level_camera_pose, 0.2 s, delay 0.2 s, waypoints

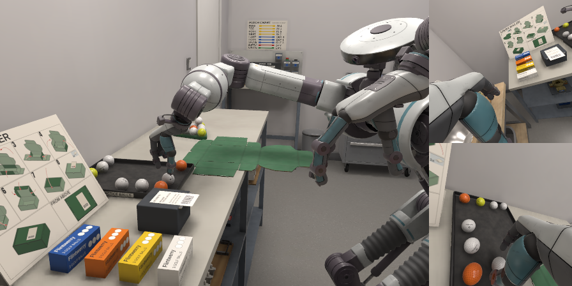R -162 413 1162, 1 100 1, -65 0 76, 30, tips 22 23 153, 22 93 155, 8 54 93. L 243 216 600, 0 100 0, 98 0 18, 119, tips 21 14 152, 30 -130 154, 6 -130 154. Base. Camera 494, 0 28 96, 100 -1 0
R459603540501600501435500576030t500500500i500500500m500500500 L561554400500600500598500518119t500500500i500500500m500500500 B500500500

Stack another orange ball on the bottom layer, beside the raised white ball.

R458607528500600501437499578030i500499500 B499500500
